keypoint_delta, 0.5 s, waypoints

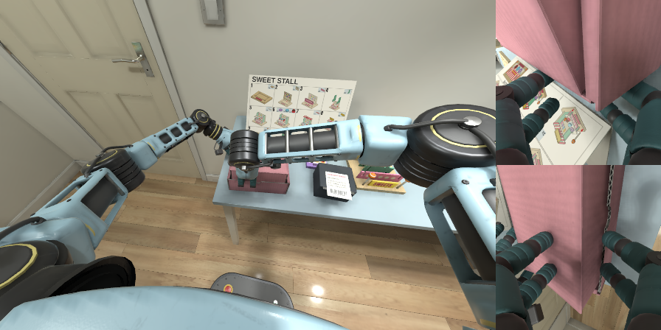R 3 454 336, 4 91 41, -8 42 -91, 45, tips 19 -31 131, 19 30 131, -19 31 131, -19 -31 131. L -10 509 488, 77 64 -5, -63 77 14, 40, tips 19 28 131, 19 -28 132, -19 -28 131, -19 28 131. Base. Head 12 51. Camera 1309, 0 78 63, 100 0 0

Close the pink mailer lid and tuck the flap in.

R501525506497521465498500478t500503499i500496500m500495500r500505500 L500500499497503501502496500t500501500i500500499m500500500r500500500 B500500500 E500500
